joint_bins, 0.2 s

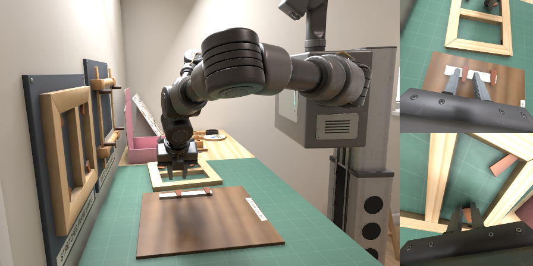R joints 104 16 -125 101 -65 13 -53, 488 -187 17, -12 -12 -98, 71 -71 0, 18. L joints 102 41 -116 114 -36 8 -99, 498 130 85, 6 -57 -82, -99 -11 0, 29. Torso joints 703. Base. Camera 434 1032 388, -1 -98 -19, -100 1 -3

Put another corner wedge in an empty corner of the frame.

128 129 128 129 128 127 128 0 128 128 128 127 128 129 127 68 128 128 128 128
